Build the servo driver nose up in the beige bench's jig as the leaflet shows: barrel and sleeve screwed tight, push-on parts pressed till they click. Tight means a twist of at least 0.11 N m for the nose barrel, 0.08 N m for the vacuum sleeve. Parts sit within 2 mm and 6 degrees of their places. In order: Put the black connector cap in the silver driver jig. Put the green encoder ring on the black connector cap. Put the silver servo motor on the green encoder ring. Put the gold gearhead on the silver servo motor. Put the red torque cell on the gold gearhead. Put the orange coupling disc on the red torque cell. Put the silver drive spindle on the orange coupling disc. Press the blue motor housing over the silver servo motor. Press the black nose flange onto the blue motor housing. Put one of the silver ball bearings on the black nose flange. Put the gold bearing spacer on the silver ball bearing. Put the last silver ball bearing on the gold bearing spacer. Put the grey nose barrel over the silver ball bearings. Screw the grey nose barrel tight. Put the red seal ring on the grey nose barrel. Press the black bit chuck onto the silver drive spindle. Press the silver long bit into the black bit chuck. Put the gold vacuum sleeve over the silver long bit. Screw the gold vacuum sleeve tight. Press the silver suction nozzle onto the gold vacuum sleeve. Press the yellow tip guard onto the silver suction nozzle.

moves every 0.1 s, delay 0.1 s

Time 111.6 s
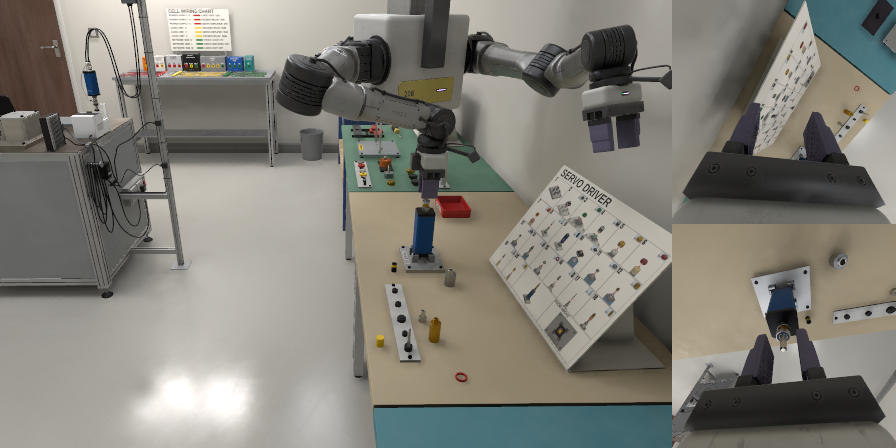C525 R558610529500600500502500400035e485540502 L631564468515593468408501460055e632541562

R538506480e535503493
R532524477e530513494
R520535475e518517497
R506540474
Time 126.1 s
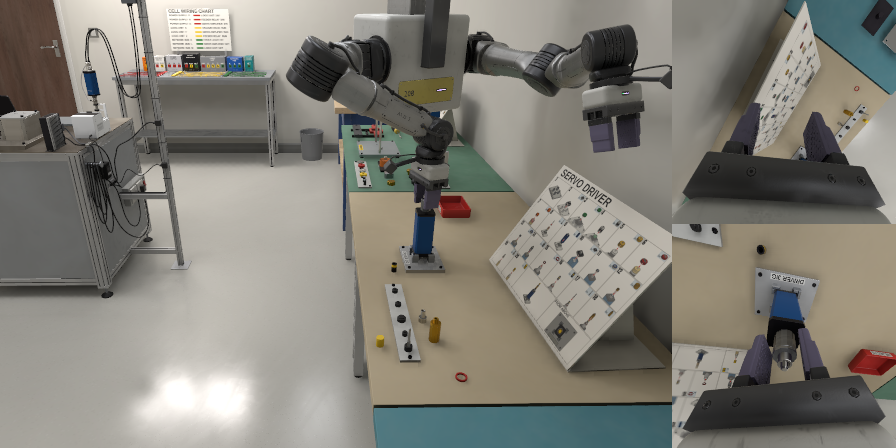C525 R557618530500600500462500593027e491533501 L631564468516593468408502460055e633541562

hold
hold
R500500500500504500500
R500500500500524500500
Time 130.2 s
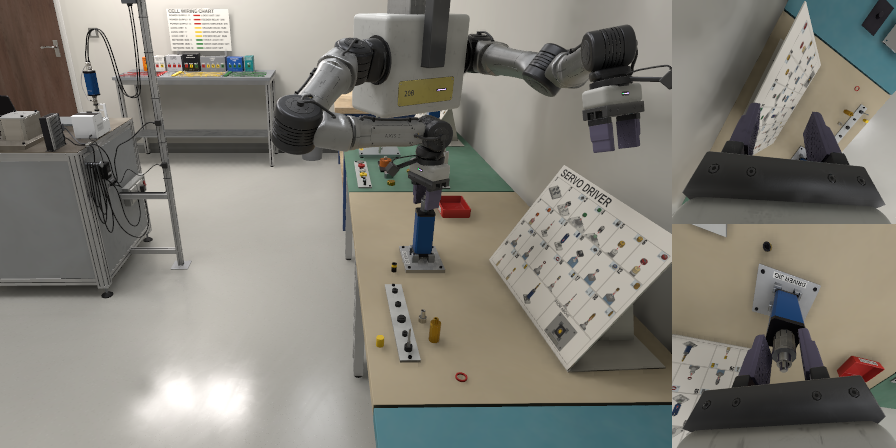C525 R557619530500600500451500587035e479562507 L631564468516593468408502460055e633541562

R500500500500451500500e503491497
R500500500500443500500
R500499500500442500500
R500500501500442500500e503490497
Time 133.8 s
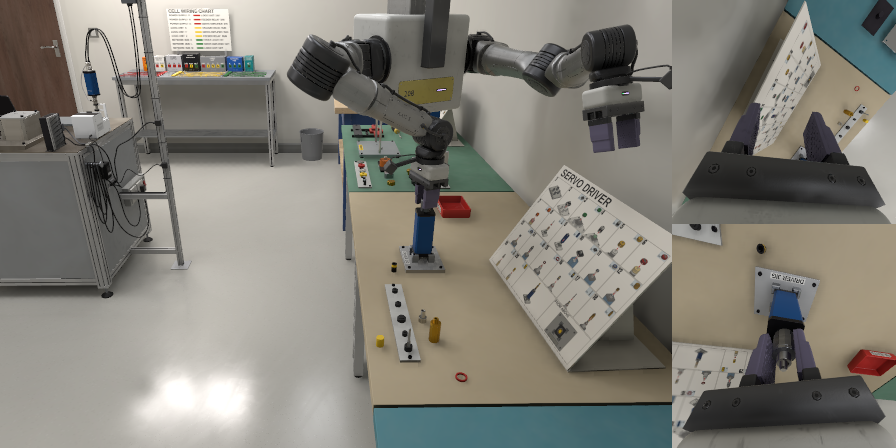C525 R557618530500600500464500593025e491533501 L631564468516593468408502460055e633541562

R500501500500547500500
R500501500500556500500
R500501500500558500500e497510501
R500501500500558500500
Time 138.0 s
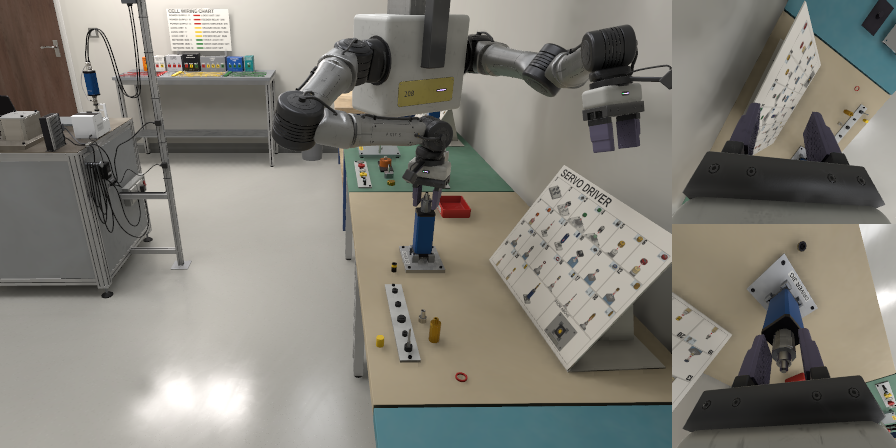C525 R557619530500600500404500527036e480559506 L631564468516593468408502460055e633541562

R500500499500455500500
R500500500500459500500
R500500500500475500500
R500500500500491500478
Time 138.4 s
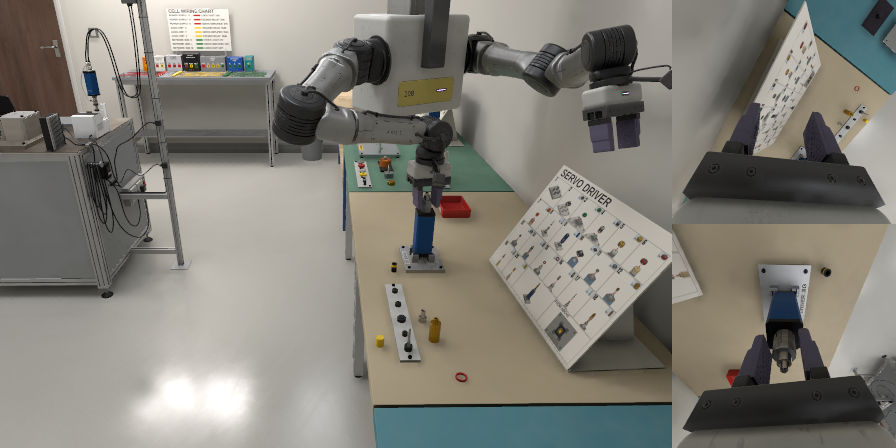C525 R557619530500600500404500472036e480557505 L631564468516593468408502460055e633541562

hold
hold
hold
hold
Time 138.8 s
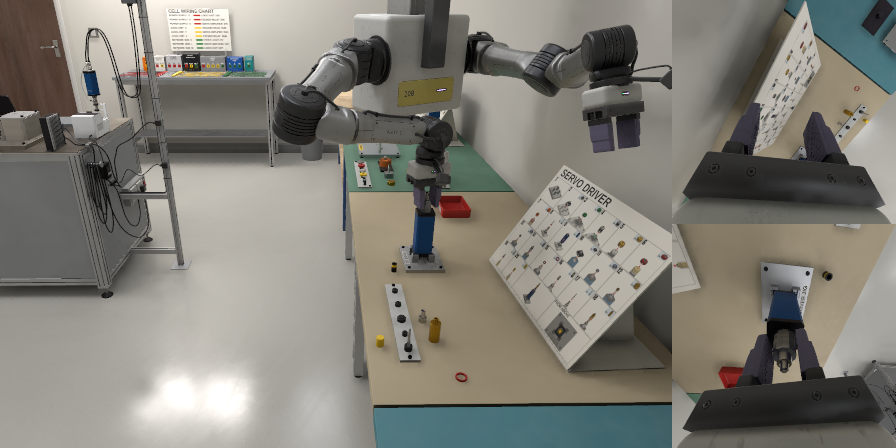C525 R557619530500600500404500470025e480557505 L631564468516593468408502460055e633541562

hold
R500500500500504500500
R500500500500521500500
R500500500500540500500e499504501
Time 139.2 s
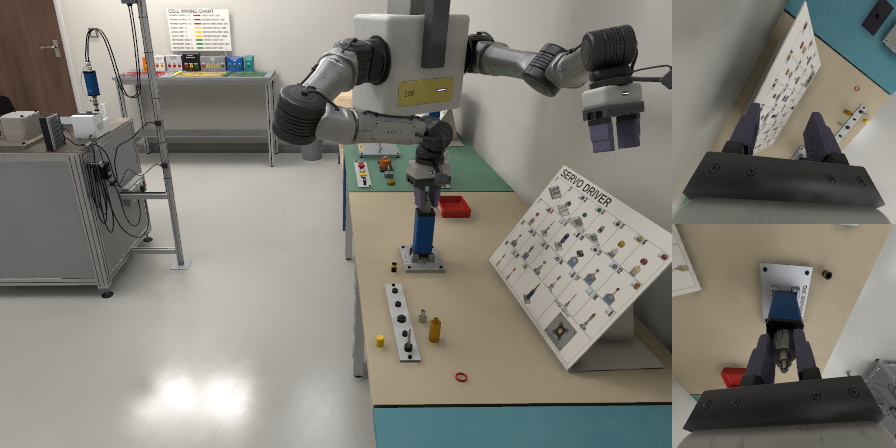C525 R557619530500600500401500484025e480557505 L631564468516593468408502460055e633541562

R500500500500549500500
R500500500500549500500
R500500500500542500500
R500500500500534500500e500502501
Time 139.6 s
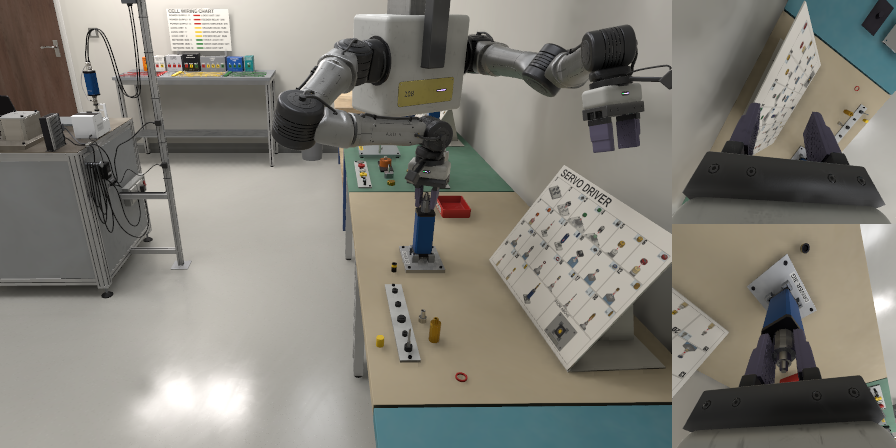C525 R557619530500600500414500550024e480560506 L631564468516593468408502460055e633541562

R500501500500531500500
R500501500500529500500
R500500500500518500500
hold
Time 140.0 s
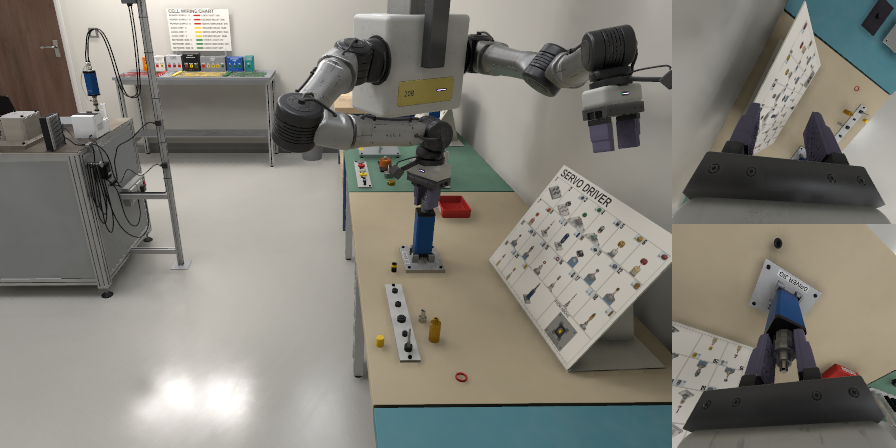C525 R557619530500600500438500579025e479561507 L631564468516593468408502460055e633541562

hold
R500500500500500500510
hold
hold
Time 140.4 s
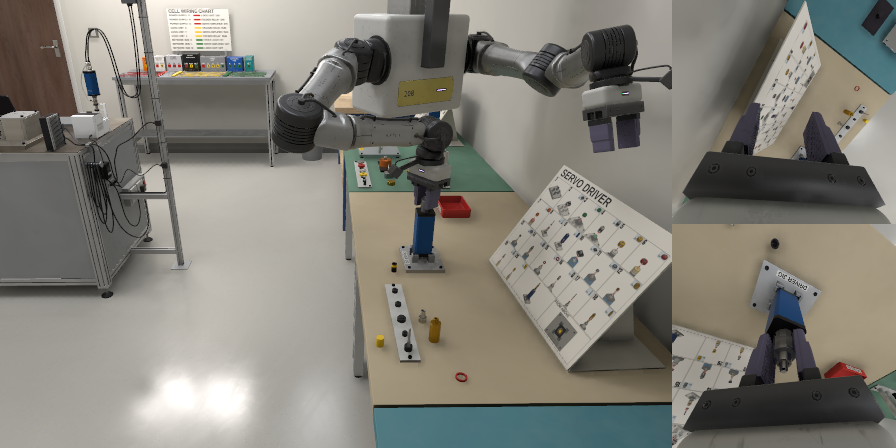C525 R557619530500600500439500579029e479561507 L631564468516593468408502460055e633541562

hold
hold
hold
R500500500500486500500
R500500500500471500500
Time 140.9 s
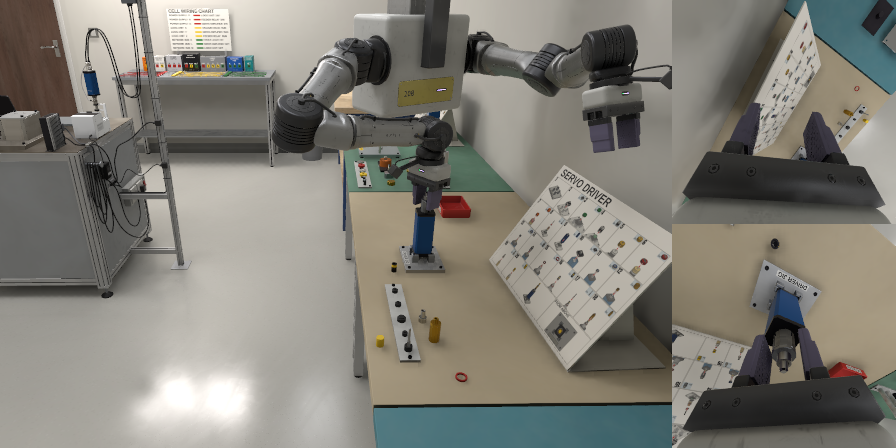C525 R557619530500600500433500574035e479561507 L631564468516593468408502460055e633541562

R500500500500466500500
R500500500500468500500
R500500500500480500500e502494498
hold
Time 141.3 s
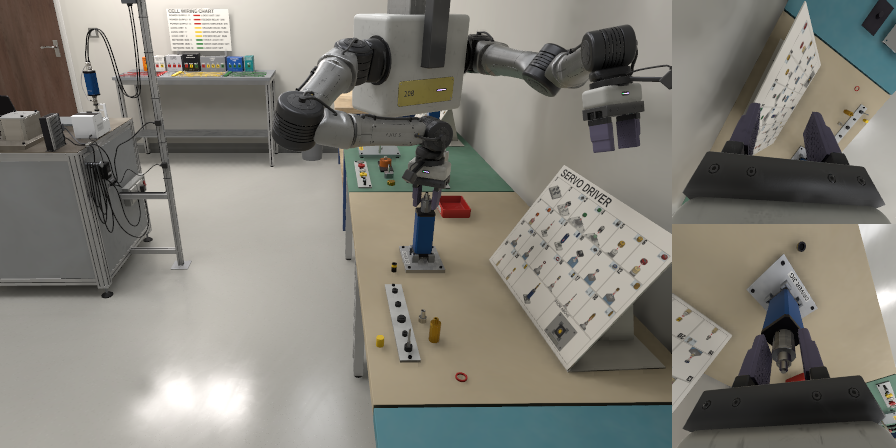C525 R557619530500600500408500539035e480559506 L631564468516593468408502460055e633541562

hold
hold
R500500500500500500478
hold
hold
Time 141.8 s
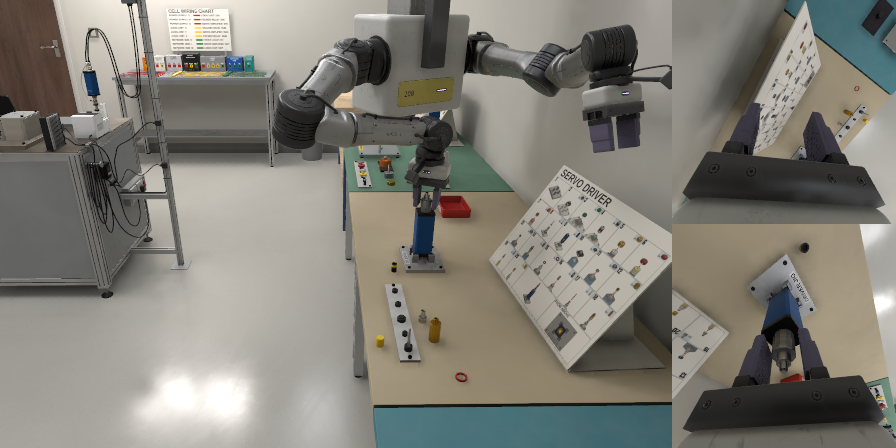C525 R557619530500600500408500538031e480559506 L631564468516593468408502460055e633541562

hold
hold
hold
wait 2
R500500500500508500500
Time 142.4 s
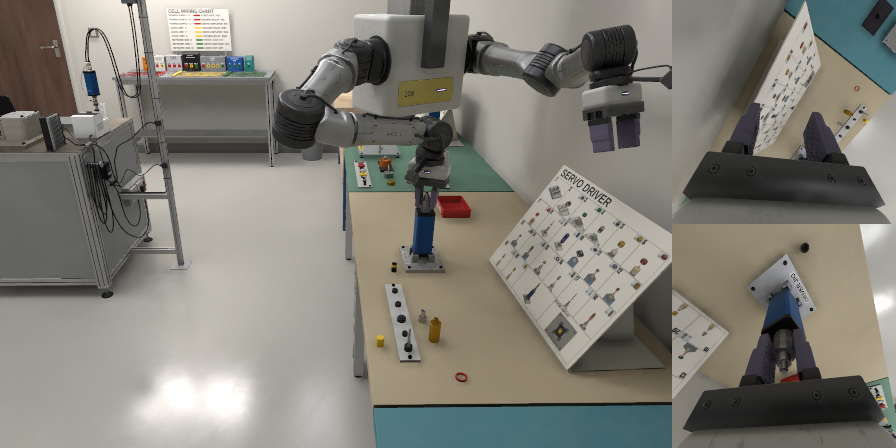C525 R557619530500600500408500538025e480559506 L631564468516593468408502460055e633541562

R500500500500515500500
R500500500500517500500
R500500500500517500500
R500500500500494500500
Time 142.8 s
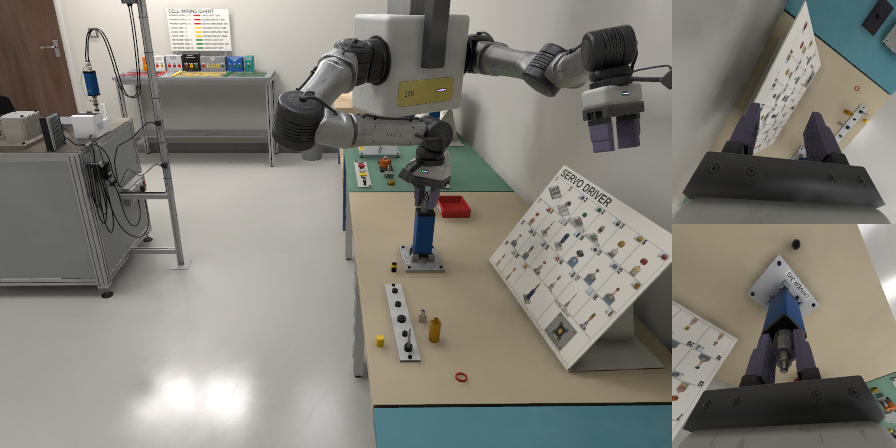C525 R557619530500600500418500558025e480560506 L631564468516593468408502460055e633541562

hold
hold
hold
hold
R500500500500508500500
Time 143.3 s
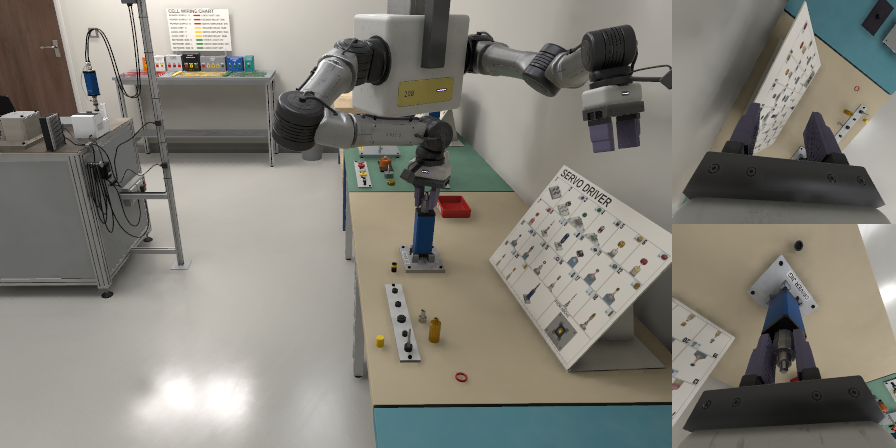C525 R557619530500600500413500548025e480560506 L631564468516593468408502460055e633541562

R500500500500516500500
R500500500500513500500
hold
hold
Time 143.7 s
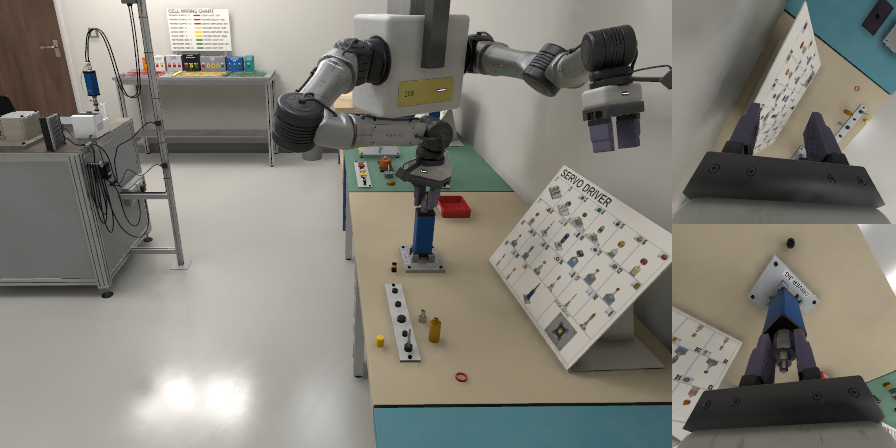C525 R557619530500600500421500561025e479561506 L631564468516593468408502460055e633541562

R500500500500501500510
hold
hold
hold
hold
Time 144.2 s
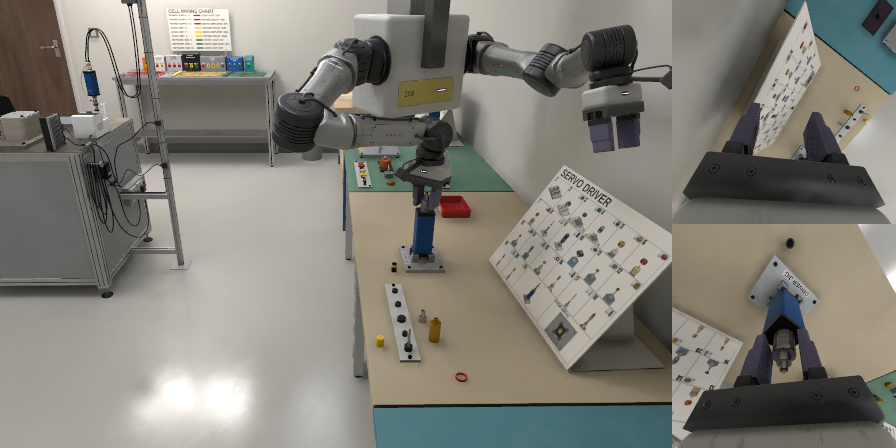C525 R557619530500600500421500561035e479561506 L631564468516593468408502460055e633541562

hold
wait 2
R500491500
R499480498
R496470489500499500500e492480499
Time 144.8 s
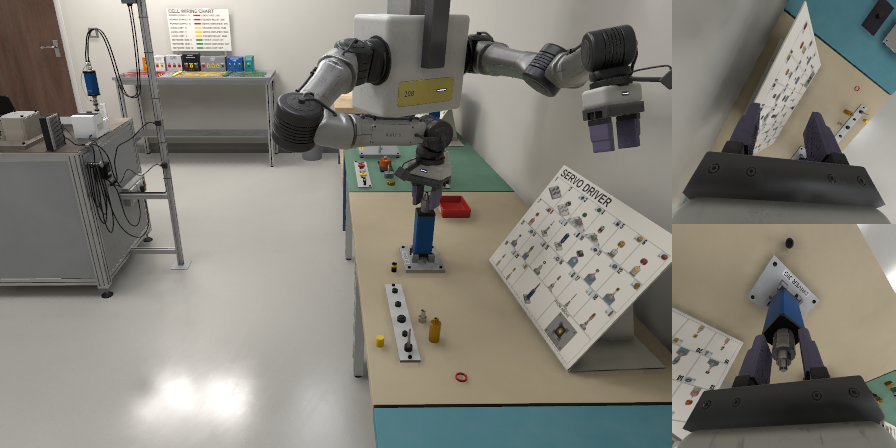C525 R557616530500600500421500561035e479559506 L631564468516593468408502460055e633541562

R493467478e487477501
R488479465500499500500e480481505
R485495456500498500500
R483503452
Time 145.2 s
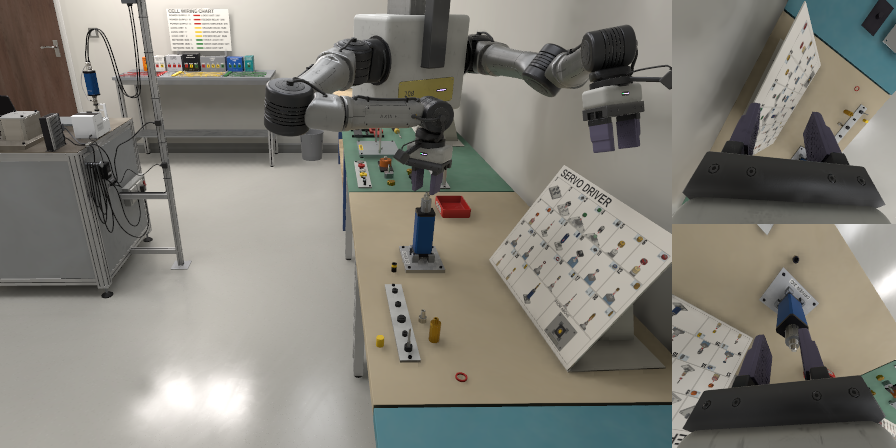C525 R553606518500600500420500560035e471551508 L631564468516593468408502460055e633541562

R484505451500499500500
R484507451500498500500
R486509451
R492514452499499500500
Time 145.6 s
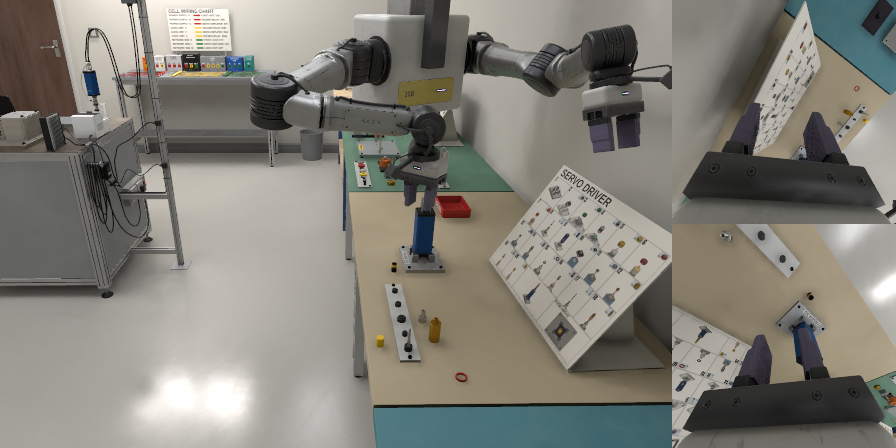C525 R546608497500600501419500558035e466551510 L631564468516593468408502460055e633541562

R499519453499498500500
R507524456
R512527458500499500500e528509489
R515529459500498500500
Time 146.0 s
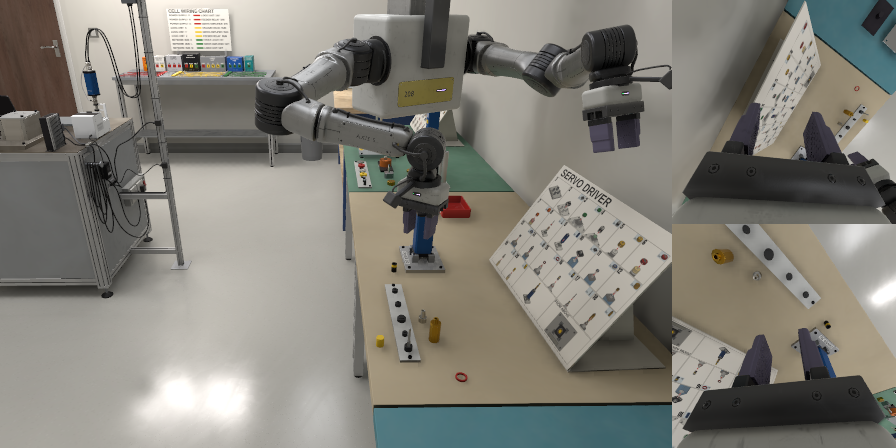C525 R546617476500600501417500556035e474554507 L631564468516593468408502460055e633541562

R516529459499498500500
R516530460
R516530461499499500500
R515528464499498500500
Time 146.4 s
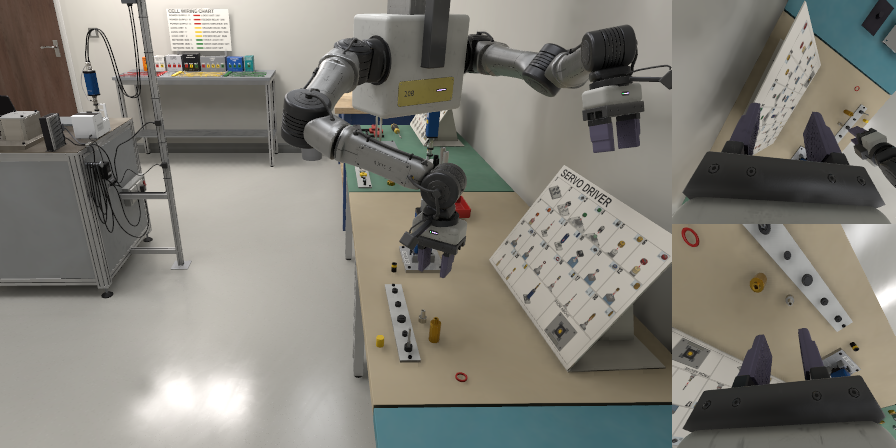C525 R552630458500600501416499555035e491561503 L631564468516593468408502460055e633541562

R514525467
R510518476499499500500
R507511486
R503506494
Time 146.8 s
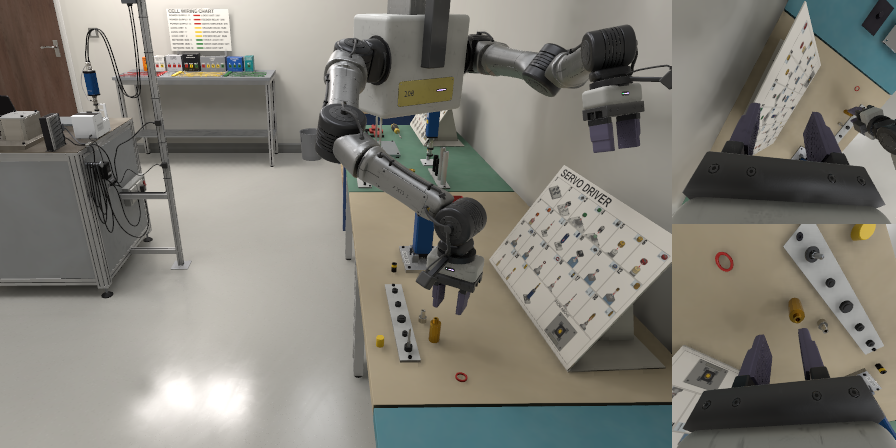C525 R557639446500600501415500553035e506567503 L631564468516593468408502460055e633541562

hold
hold
hold
B501499500
B508495500
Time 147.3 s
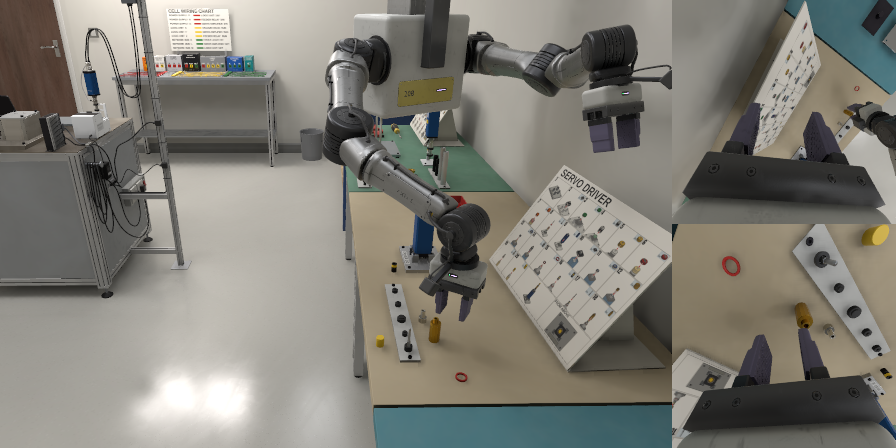C525 R558640445500600500415500553035e506567503 L631564468516593468408502460055e633541562

B521488500
B534481500
B540477500
B538478500
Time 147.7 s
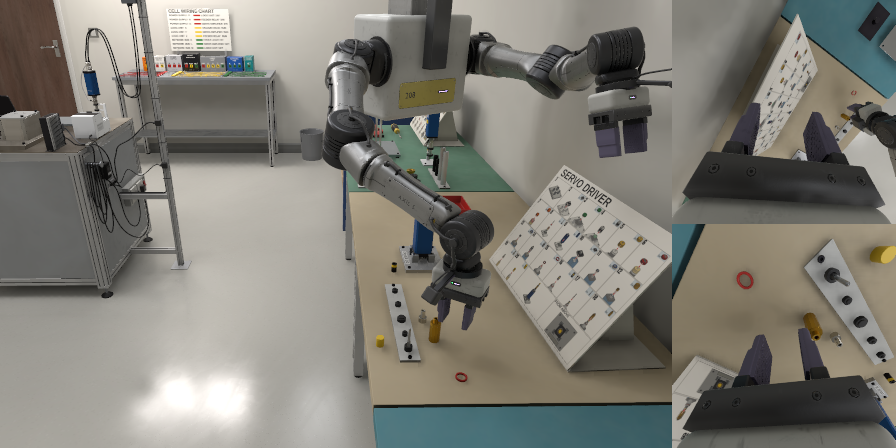C525 R558640433500600500415500553035e506567488 L631564456516593468408502460055e633541547

B529483500
B515491500
hold
hold
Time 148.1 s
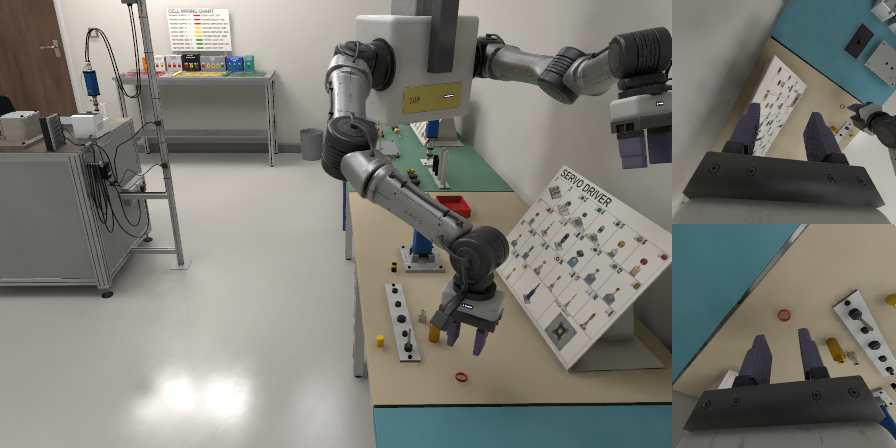C525 R558639419500600500415500553035e507567479 L631563443516593467408501460055e633541538

hold
hold
hold
hold
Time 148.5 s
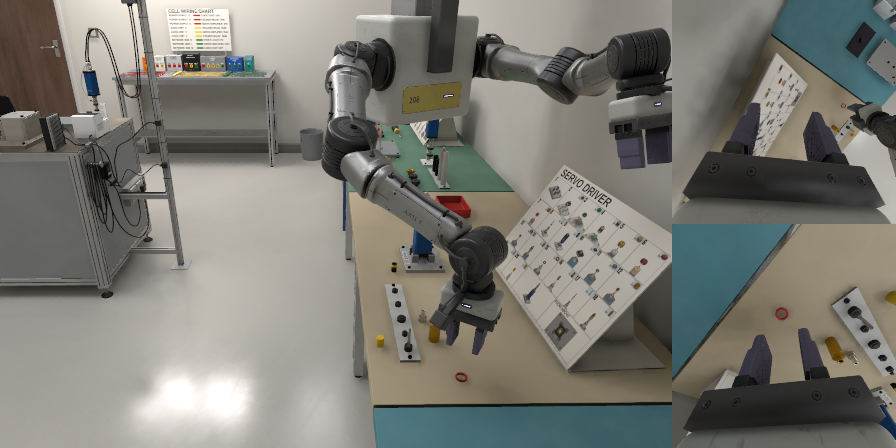C525 R558640421500600500415500553035e507567479 L631564445516593468408502460055e633541538

hold
hold
R500504499
R500509499
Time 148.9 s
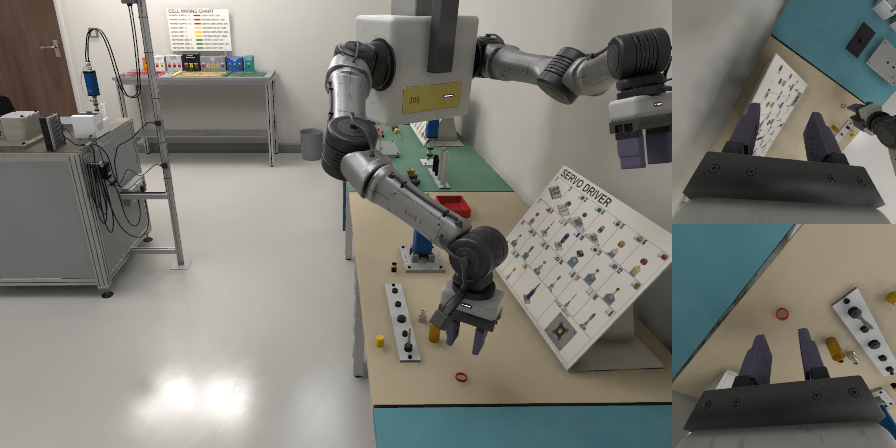C525 R558640421500600500415500553035e507568479 L631564445516593468408502460055e633541538

R501516500
R501521500
R501524499
R501523499
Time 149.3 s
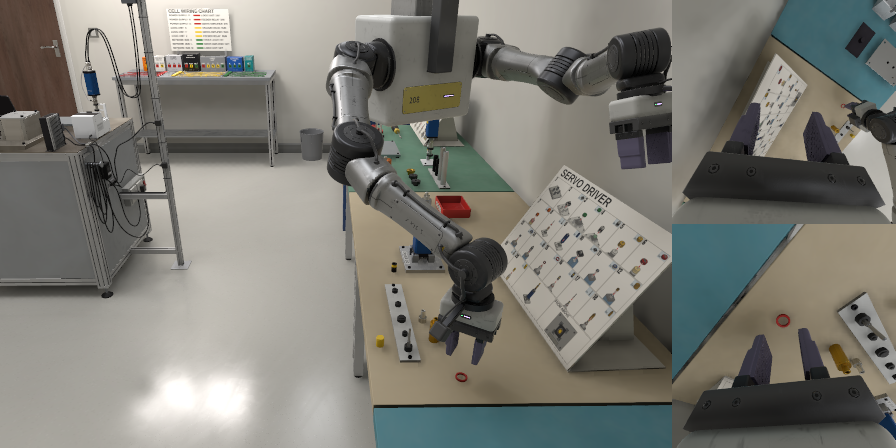C525 R558648421500600500415500553035e512572481 L632564445516593468408502460055e633541538

R500522499
R500520500
R500514500
R500508500
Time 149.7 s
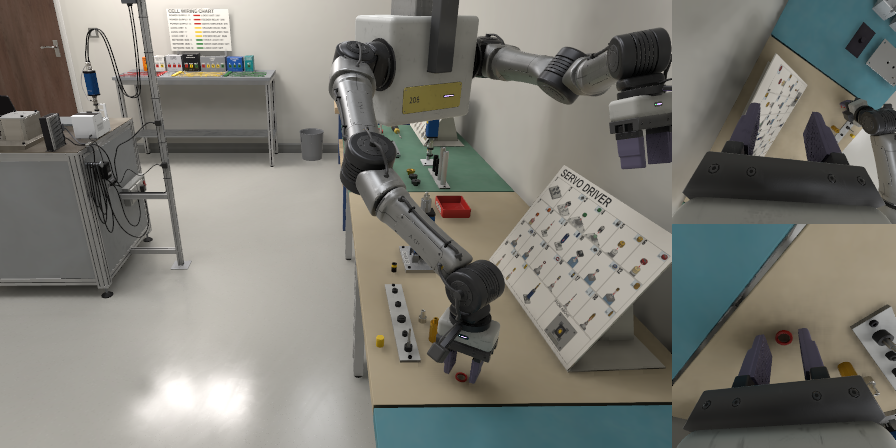C525 R558657421500600500415500553035e518577483 L631564445516593468408502460055e633541538

R500503500
hold
hold
R500500500500500500464
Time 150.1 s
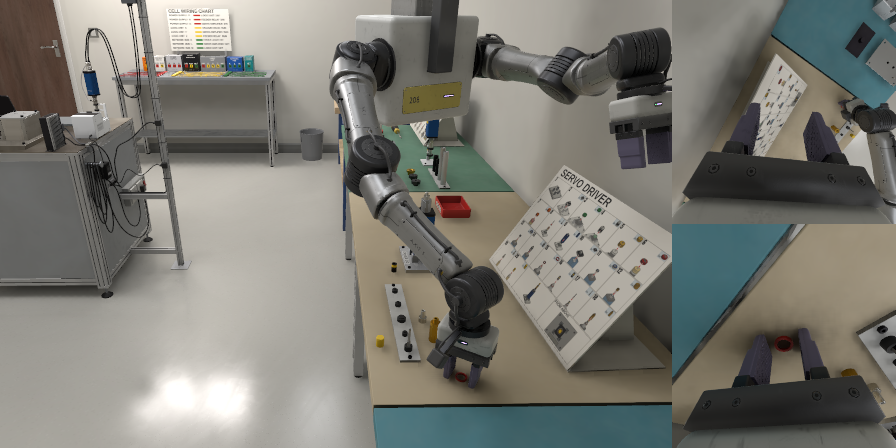C525 R558658421500600500415500553035e518578483 L631564445516593468408502460055e633541538

hold
hold
hold
hold
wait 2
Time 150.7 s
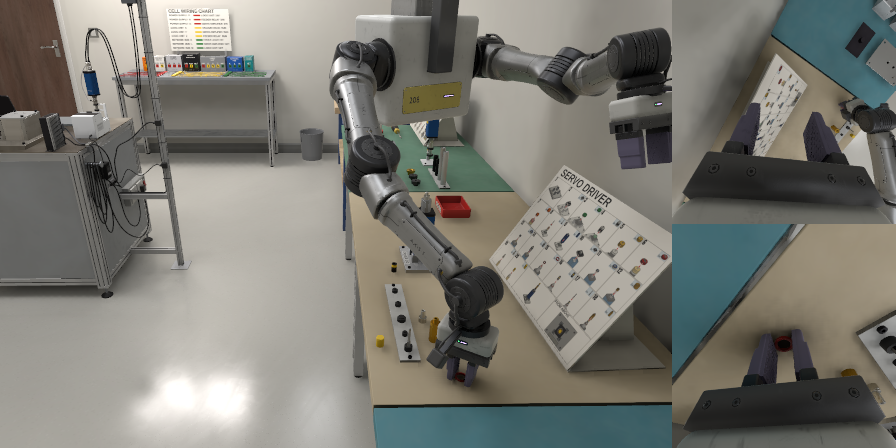C525 R558658421500600500415500553021e518578483 L631564445516593468408502460055e633541538

hold
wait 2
R500492504500499500500
R500483510500497500500
R499479521500494500500e462483493
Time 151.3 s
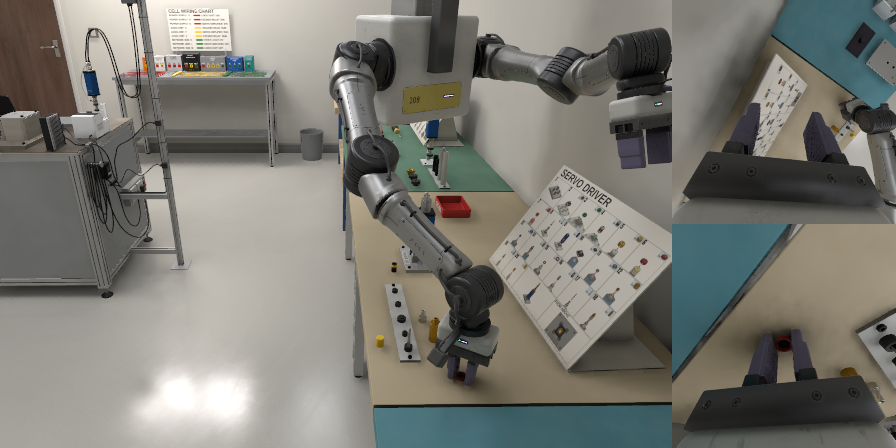C525 R559656422500600500414500552020e512576482 L632564445516593468408502460055e633541538

R499478532500492500500
R499477541501490500500
R499475546501489500500
R499474547501489500500
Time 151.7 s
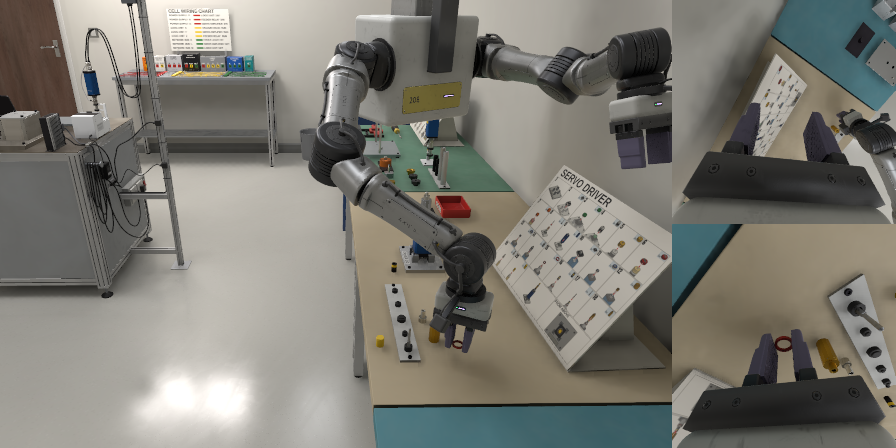C525 R558646437500600499408500540020e494568481 L631564445516593468408502460055e633541538

R500473547501488500500
R500473547501488500500e476484502
R500473547501488500500
R500472546501488500500
